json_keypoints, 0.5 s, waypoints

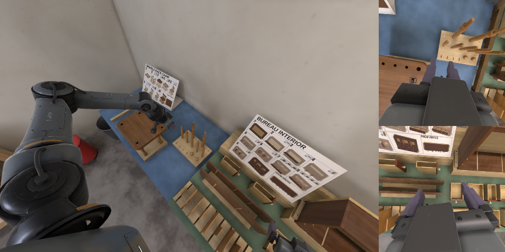R 410 -248 386, 60 -3 -80, 19 -97 18, 94. L 450 468 292, 37 0 -93, 1 -100 0, 30. Base. Head 46 57. Camera 209 50 998, 38 39 -84, 72 -69 0
{"right": {"points": [338.2, -244.3, 482.3, 399.2, -192.8, 376.1, 420.7, -302.9, 396.2]}, "left": {"points": [405.0, 467.5, 403.2, 449.6, 442.7, 291.7, 449.4, 492.7, 291.7]}, "base": [0.0, 0.0, 0.000], "head": [0.804, 0.995]}

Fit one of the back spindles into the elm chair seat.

{"right": {"points": [337.7, -244.0, 481.8, 398.6, -192.3, 375.6, 420.3, -302.4, 395.6]}, "left": {"points": [470.0, 456.0, 315.9, 515.1, 431.2, 204.6, 514.9, 481.3, 204.7]}, "base": [-0.1, -0.2, 0.000], "head": [0.806, 0.995]}
